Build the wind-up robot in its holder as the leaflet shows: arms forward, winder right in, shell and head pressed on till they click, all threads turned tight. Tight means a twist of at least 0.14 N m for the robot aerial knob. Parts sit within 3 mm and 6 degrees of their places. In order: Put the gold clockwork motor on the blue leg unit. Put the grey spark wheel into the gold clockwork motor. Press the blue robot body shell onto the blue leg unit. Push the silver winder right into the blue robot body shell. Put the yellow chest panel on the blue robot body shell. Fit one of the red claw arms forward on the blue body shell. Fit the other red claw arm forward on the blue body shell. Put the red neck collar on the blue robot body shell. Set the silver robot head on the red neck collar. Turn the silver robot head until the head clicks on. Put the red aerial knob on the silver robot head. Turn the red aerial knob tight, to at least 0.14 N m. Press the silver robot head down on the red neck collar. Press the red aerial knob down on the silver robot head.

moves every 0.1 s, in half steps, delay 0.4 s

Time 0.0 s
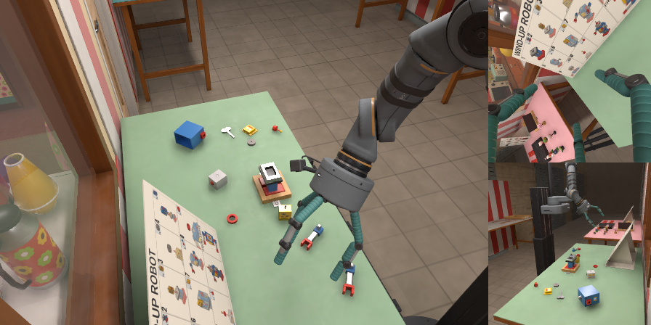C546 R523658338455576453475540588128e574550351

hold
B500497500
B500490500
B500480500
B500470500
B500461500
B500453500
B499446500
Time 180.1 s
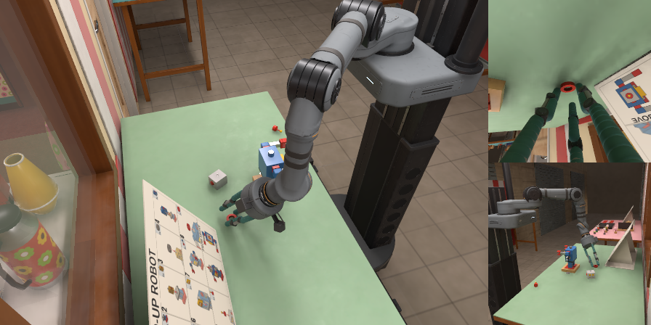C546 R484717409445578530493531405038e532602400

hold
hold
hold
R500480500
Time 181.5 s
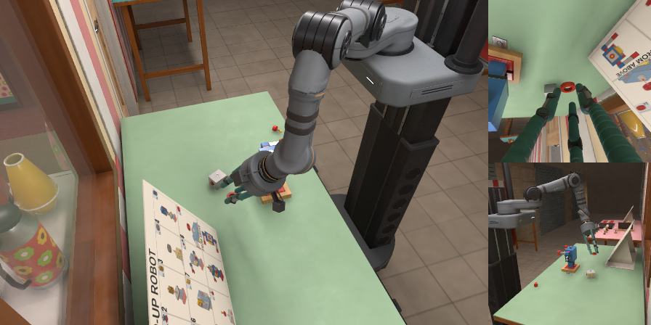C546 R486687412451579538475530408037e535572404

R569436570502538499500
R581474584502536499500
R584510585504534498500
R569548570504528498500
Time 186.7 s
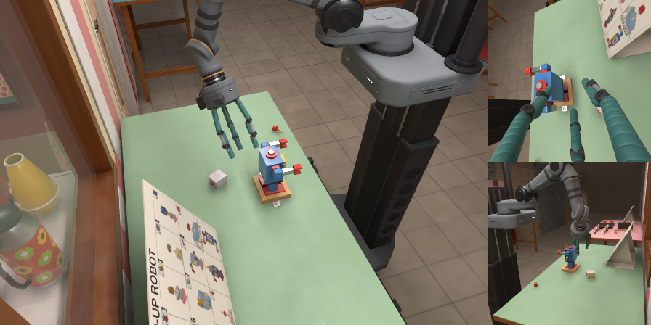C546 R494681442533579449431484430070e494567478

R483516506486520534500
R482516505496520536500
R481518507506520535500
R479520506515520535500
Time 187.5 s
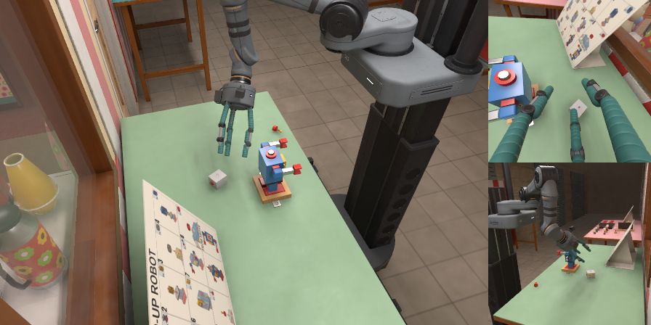C546 R485688446481566427437435458070e497580500

R471536501521508510500
R479534497
R488522495
R496508497
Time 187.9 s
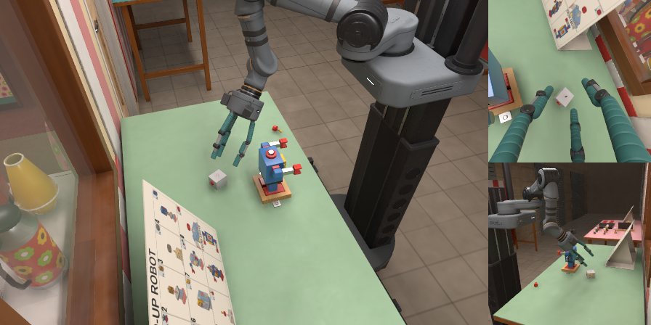C546 R478696447455575451446434448070e506582485

hold
hold
R495514496500502500500
R492528493502504499500
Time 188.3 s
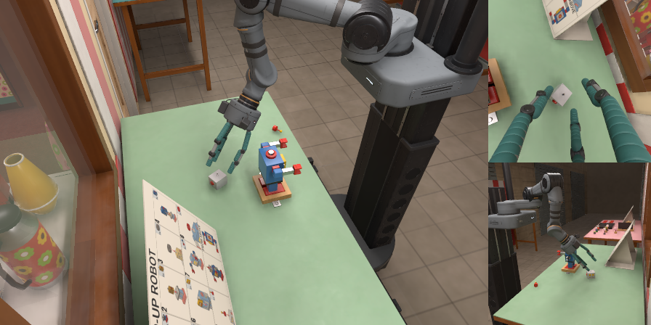C546 R475701447453576455446435447070e505586481

R491536491
R491536491
R491534491
R490532494
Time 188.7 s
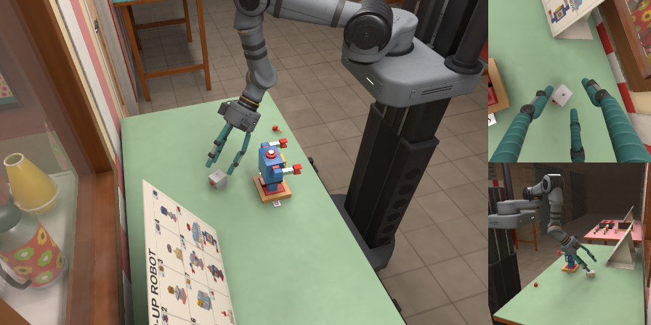C546 R475703446453576456445435447070e505587480

R493526495
R495516496
hold
hold
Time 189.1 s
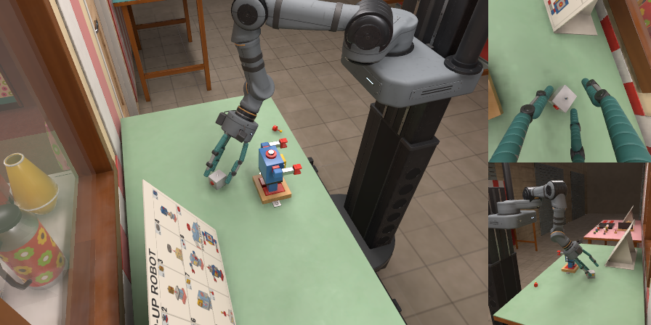C546 R473711444453577456445436447070e503594477

R501500502500500500460
R500500500500500500460
R500500500500500500460
R500500500500500500460
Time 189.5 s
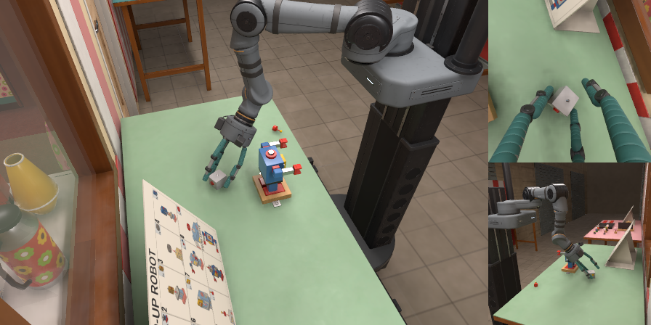C546 R472714443453577456445436447070e503598476

R500500500500500500460
R500500500500500500460
R500500500500500500460
R500500500500500500460
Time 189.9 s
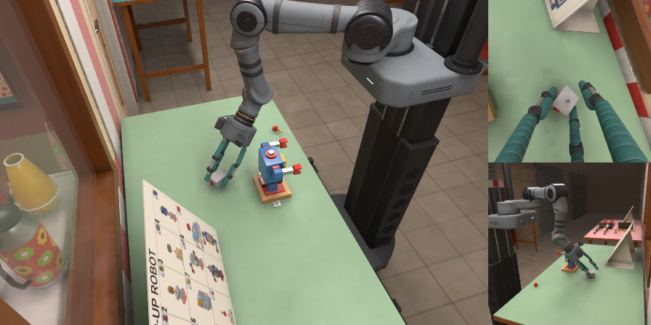C546 R472714443453577456445436447048e503598476

hold
hold
hold
hold
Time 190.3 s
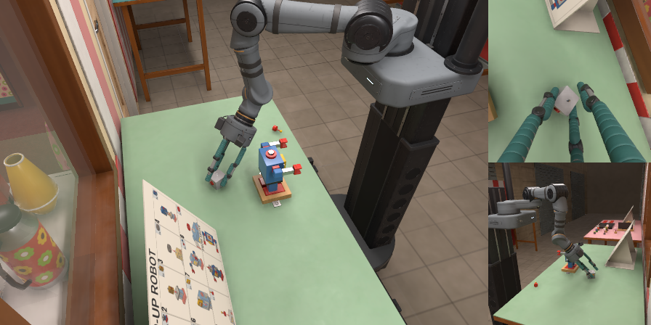C546 R472714443453577456445436447046e503598476

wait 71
R502478499
R504454500501498502500
R508428498499490503500
R512410496496482506500
R514394497496474509500
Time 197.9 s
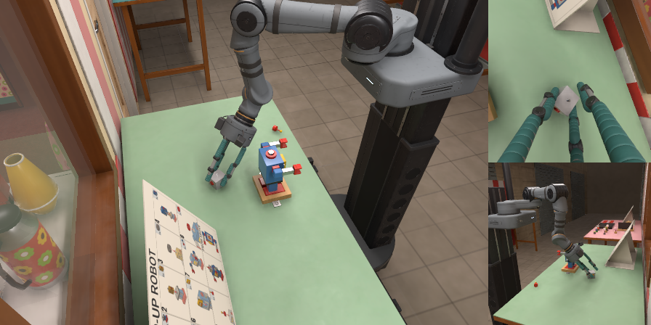C546 R472714443453577456445436447046e503598476

R519384497495466512500
R522378495496460511500
R528376493497456513500
R537380493501454511500e537394515
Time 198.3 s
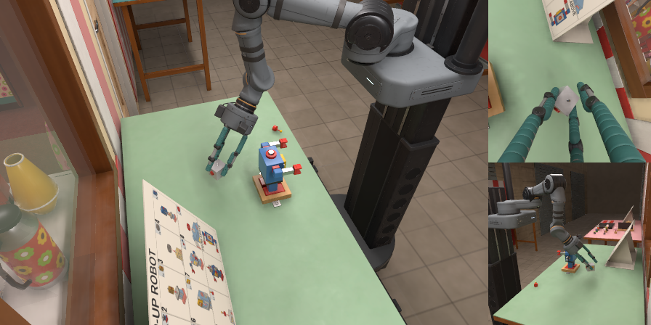C546 R474696443454575452452434443046e507579479

R548388489503454510500
R571408486507452505500e561414487
R596436482509450500500e571438473
R615474480510446493500e553472468
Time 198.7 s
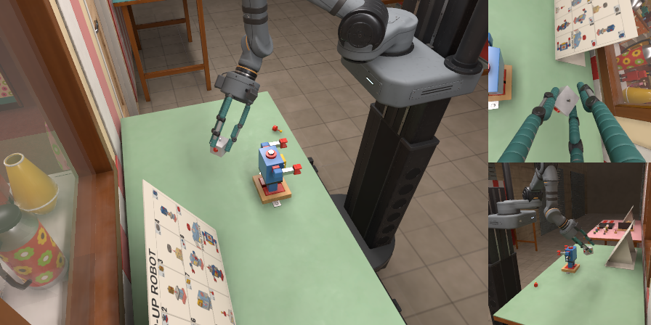C546 R479670442463571440476431432046e515555483

R620512480508446485500e518502473
R597548484505450479500e465536489
R567574491503458479500e430560500
R535580498501476484500e433566505
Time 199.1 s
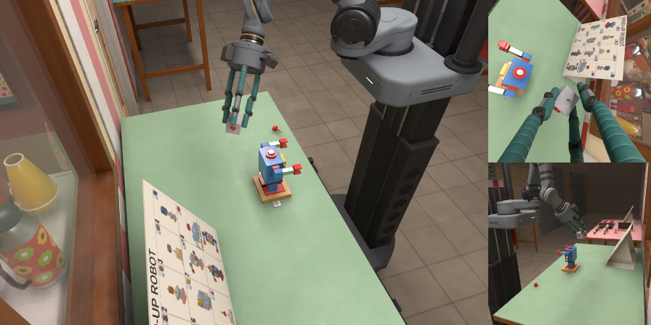C546 R497652439483575436504435424046e529541478

R512566501
R507538501
hold
hold
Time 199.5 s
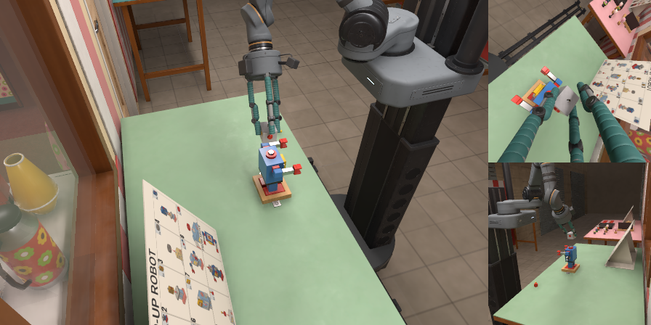C546 R515663436516576437520435426046e518552477

hold
hold
hold
R500500500
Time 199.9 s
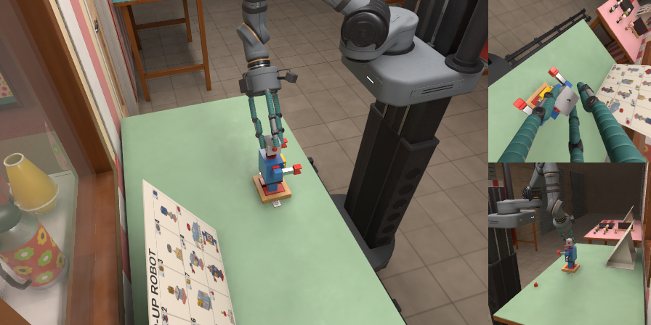C546 R517670436517576438520436426046e516556478

hold
hold
hold
hold
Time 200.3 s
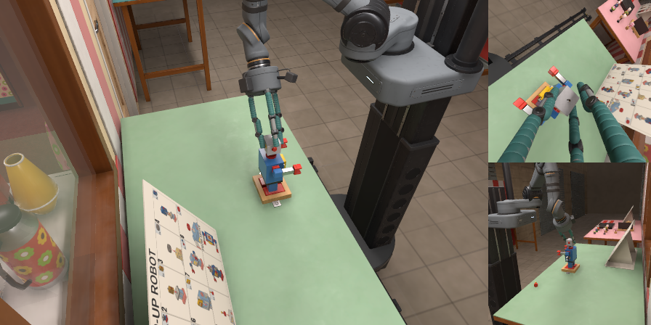C546 R516670436517577438520436426046e516556478

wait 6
R499504498
R499508498
R500510500
R500510500
R500510500
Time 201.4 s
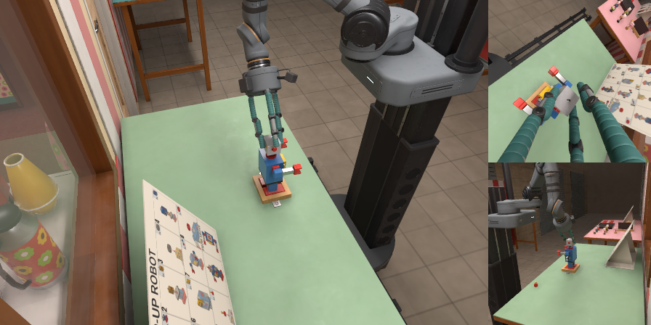C546 R516670436517577438520436426046e516556478

R498508501
R500506500
R500500500
hold
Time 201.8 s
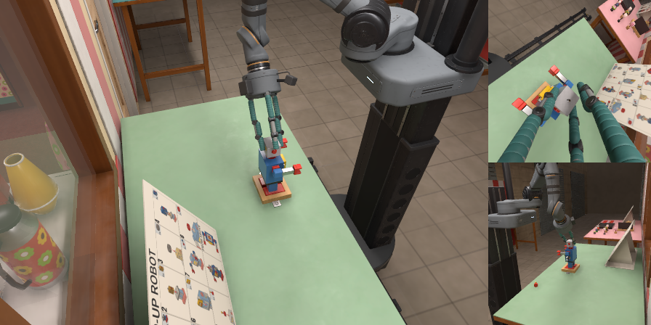C546 R516673436517577438520436426046e515558478

hold
hold
hold
hold
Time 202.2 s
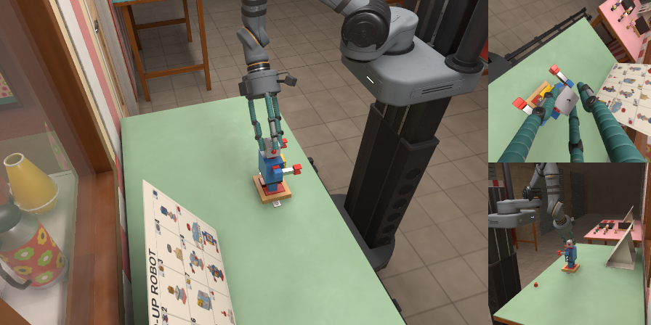C546 R516673436517576438520436426046e514558478

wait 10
R501508497
R501514497
R502520499
R502522499500498500500
R499518498
R499522498
hold
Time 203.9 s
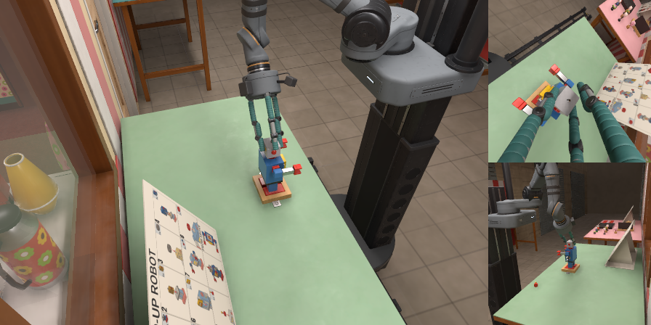C546 R516674436516576438520435426046e514560478

R501520497
R501512497
R501506497
R501504497
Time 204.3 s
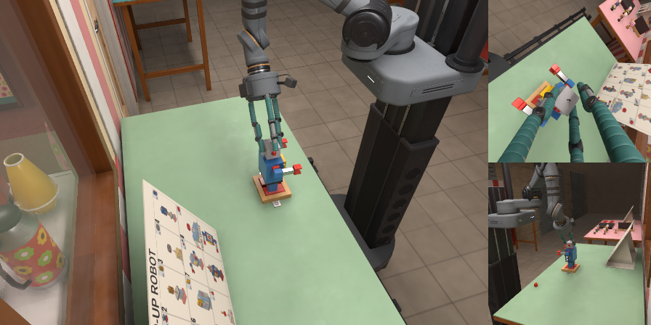C546 R516674436516576437521435427046e513560479

hold
hold
hold
hold
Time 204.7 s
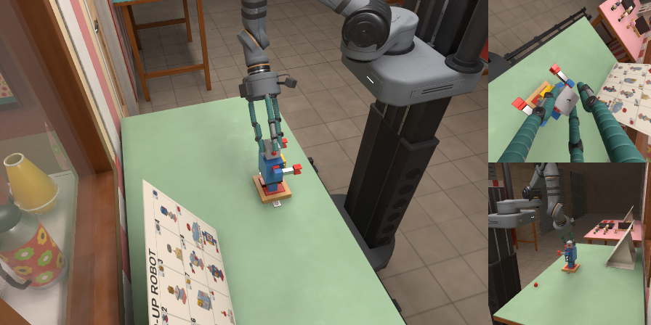C546 R516674436517576438521435426046e514560478

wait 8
R500506500
R500510500
R500516500
R500520500
R500522500
R500524500
hold
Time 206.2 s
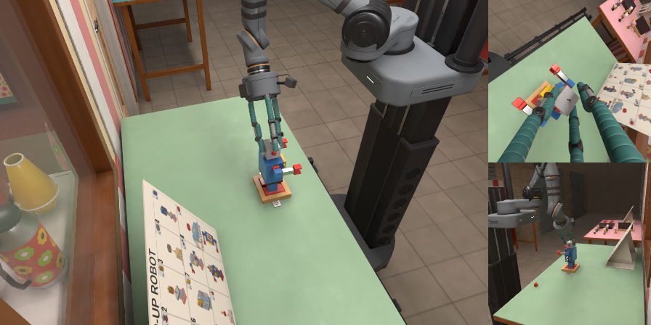C546 R516674436517576437521435427046e514560478

hold
R500514500
R500504500
R500502500
hold
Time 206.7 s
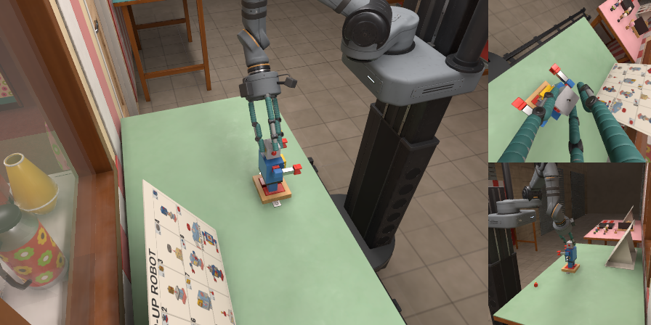C546 R516674436516576437521435427045e513560479

hold
R500502500
hold
hold
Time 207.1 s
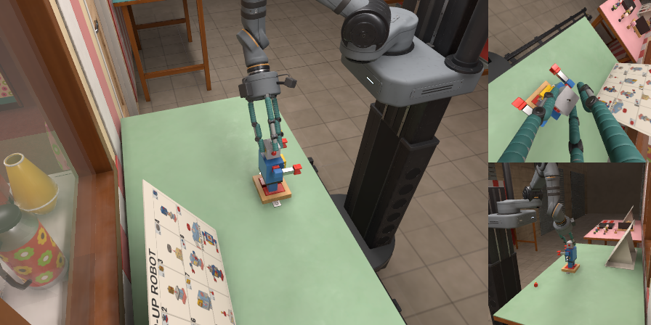C546 R516674436517576438521435427046e514560478

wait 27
R500502500500500500515
hold
hold
hold
hold
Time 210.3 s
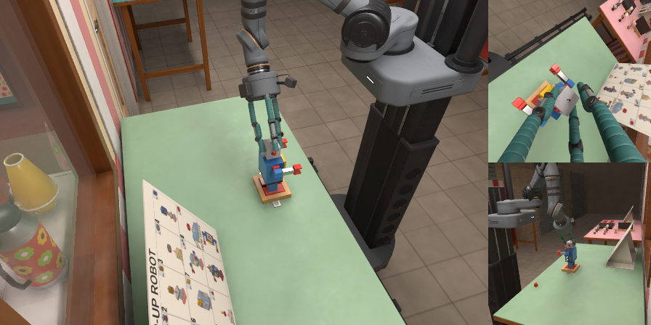C546 R516674436517576438521435427046e514560478

R500490504
R497476508
R496456511
R496438511
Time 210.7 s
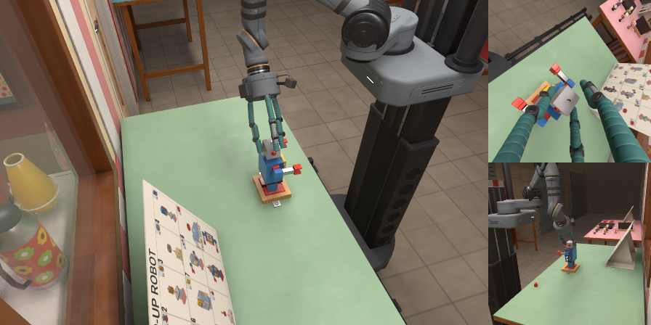C546 R516675436517576438521435427061e514560478

R498420510
R500408504
R501398502497500499500
R500394500
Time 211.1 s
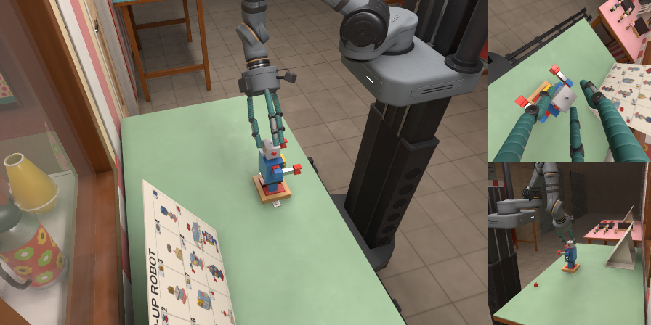C546 R516669438517577438521436426061e516555479

R502424499
R501470497
hold
hold
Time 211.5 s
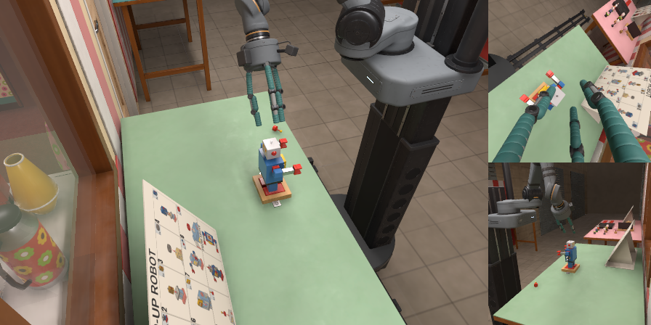C546 R515647439516577438521436426061e533537475

hold
R501498502
R501500502
R500512500e502512499
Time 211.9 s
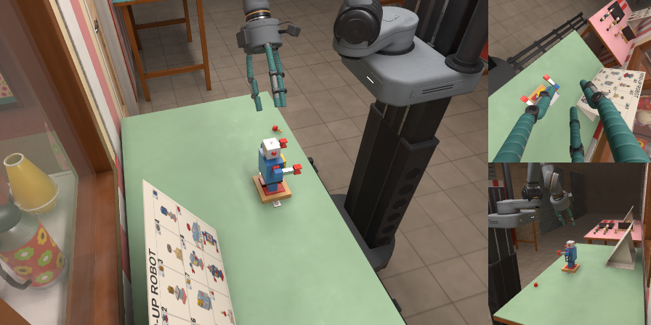C546 R516640439516577438521436426061e535535474

R499528498e501528497
R499542498e496540500
R500550500e492544502
R500544500e496540502
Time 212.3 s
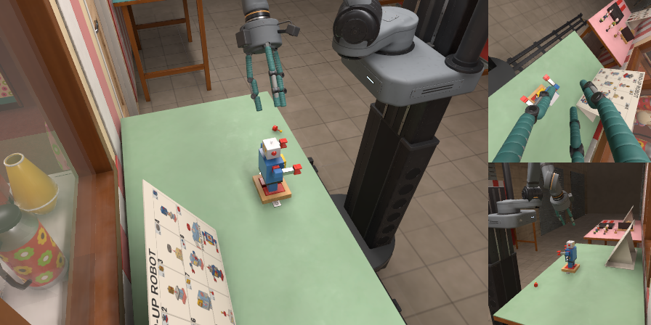C546 R516640439517576438521435427061e535535474

R500538500e500538500
R500536500e504536498
R500538500e500538500
R500538500e500538500
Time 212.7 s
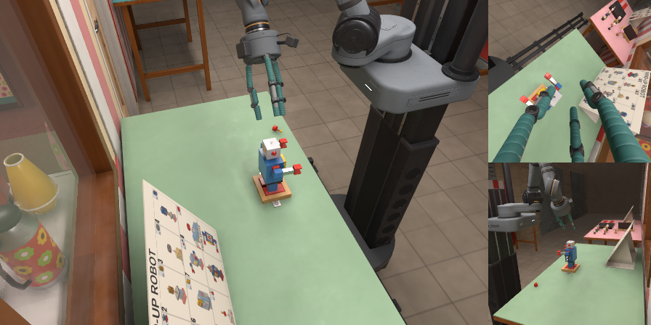C546 R516650439517576437521435427061e533545475

R500530500e508534498
Re512520496
hold
hold
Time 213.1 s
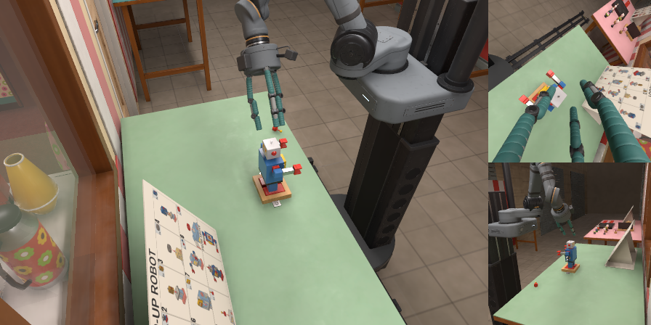C546 R516658439517576437521435427061e534553475

hold
hold
R500494500513490507460
R499488498525478514460
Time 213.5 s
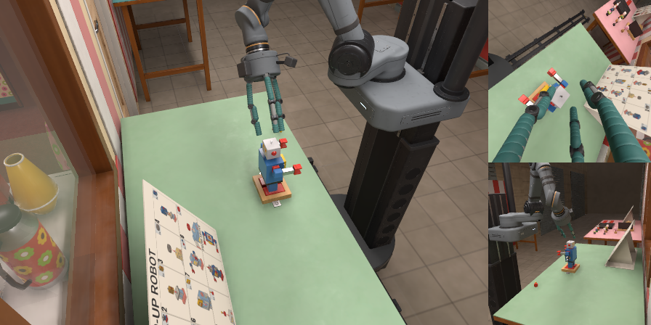C546 R516660439517576438521435427061e535556474

R502488495535470520460
R503492496540466525460
R501500497542464526466
R499510498543464523500
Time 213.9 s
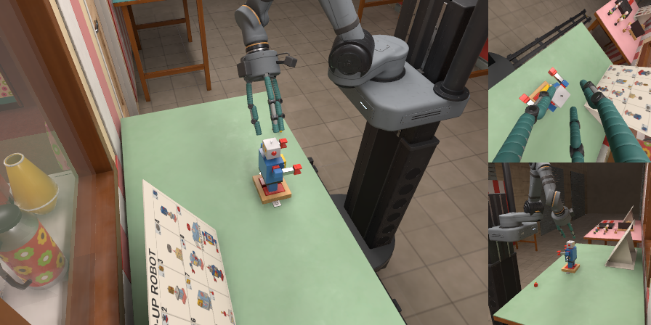C546 R515660440517581443527441424059e540553469

R499516498540466522500
R499518498536470522500
R502524499526478516500
R502528499516486510500
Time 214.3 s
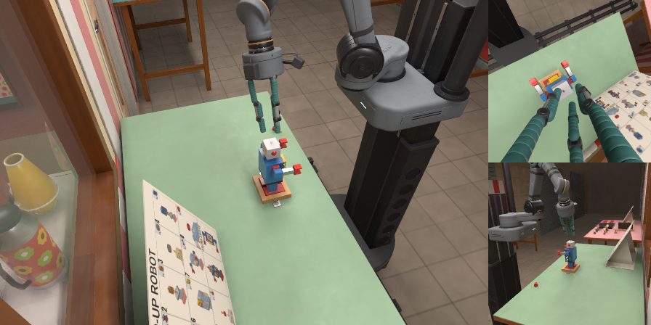C546 R516659439513594470551467421031e551550459

R500522500507494505500
hold
hold
hold
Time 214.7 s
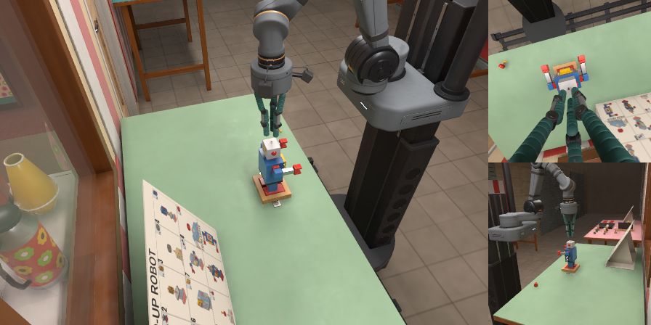C546 R516663439502600499572498430015e557551449

hold
R500508500
R501516502
R503520501
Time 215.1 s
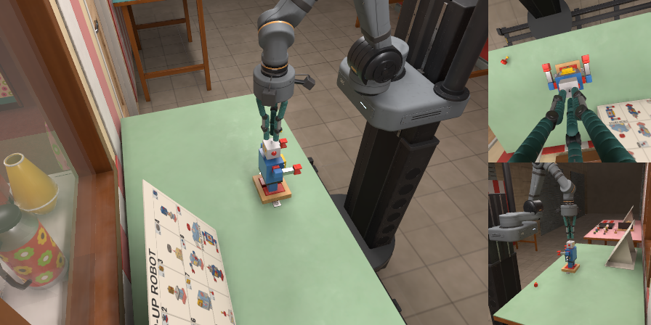C546 R515665439500600501573500431015e557551448

R502518499
R500510500
hold
hold
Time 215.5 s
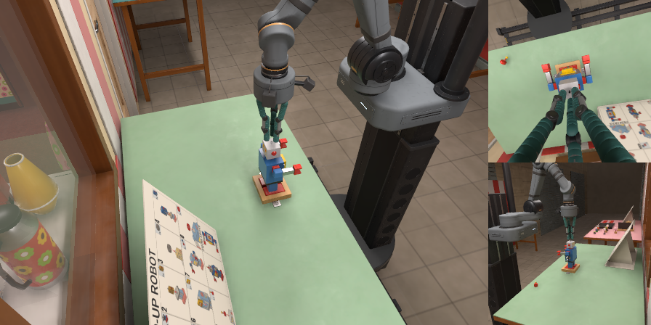C546 R516667439500600500573500431015e556552448

hold
R500508500
R500514500
R500516500
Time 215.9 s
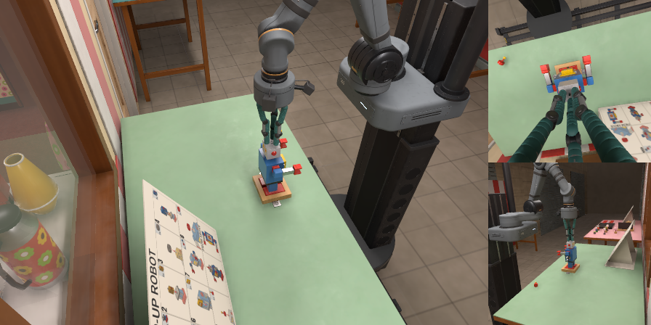C546 R516669439500600500573500431015e555552447

R500514500
R500518500
R500522500
R500524500
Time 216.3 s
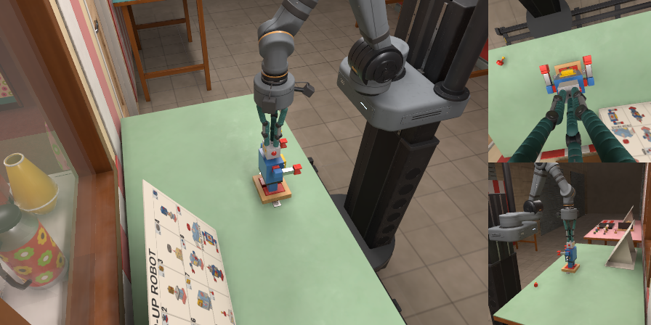C546 R516671439500600500573500431015e553552447

R500520500
R500510500
R500494500
R500474500
R500458500
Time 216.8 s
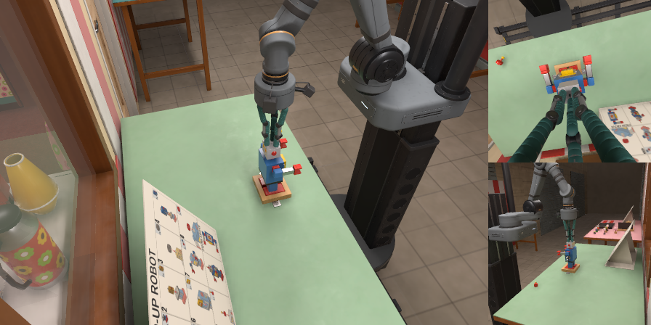C546 R516671439499600500573501431015e553552447

R502470499
hold
hold
hold
